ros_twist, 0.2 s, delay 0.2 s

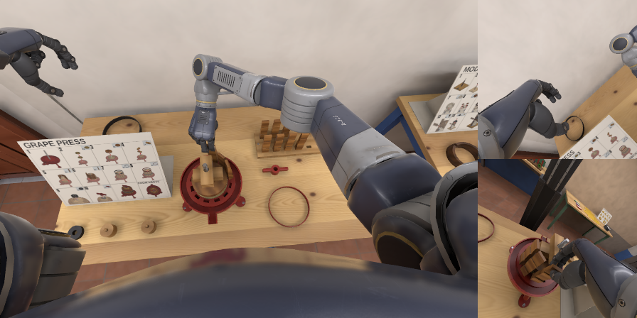R 432 58 237, -11 3 -99, -96 26 11, 5, tips 15 36 124, 24 56 125, 6 56 125, -10 43 56, -22 42 51. L 471 339 516, 17 -4 -98, -96 21 -17, 52, tips 15 -13 124, 24 -80 126, 6 -80 125, -10 -40 66, -21 -39 60. Base. Head -5 65. Camera 95 -3 844, 42 -4 -91, -9 -100 0

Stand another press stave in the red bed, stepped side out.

right_twist: {linear: {x: -0.002, y: -0.001, z: 0.000}, angular: {x: 0.00, y: 0.00, z: 0.00}}
right_gripper: {position: 0.000}
right_thumb: {thumb_x: 0.000, thumb_y: 0.000, thumb_z: 0.000}
right_index: {index_x: 0.000, index_y: 0.000, index_z: 0.000}
right_middle: {middle_x: 0.000, middle_y: 0.000, middle_z: 0.000}
right_ring: {ring_x: 0.000, ring_y: 0.000, ring_z: 0.000}
right_little: {little_x: 0.000, little_y: 0.000, little_z: 0.000}
left_twist: {linear: {x: 0.000, y: 0.000, z: 0.000}, angular: {x: 0.00, y: 0.00, z: 0.00}}
left_gripper: {position: 0.052}
left_thumb: {thumb_x: 0.000, thumb_y: 0.000, thumb_z: 0.000}
left_index: {index_x: 0.000, index_y: 0.000, index_z: 0.000}
left_middle: {middle_x: 0.000, middle_y: 0.000, middle_z: 0.000}
left_ring: {ring_x: 0.000, ring_y: 0.000, ring_z: 0.000}
left_little: {little_x: 0.000, little_y: 0.000, little_z: 0.000}
cmd_vel: {linear: {x: 0.000, y: 0.000}, angular: {z: 0.00}}
head: {pan: 0.00, tilt: 0.00}
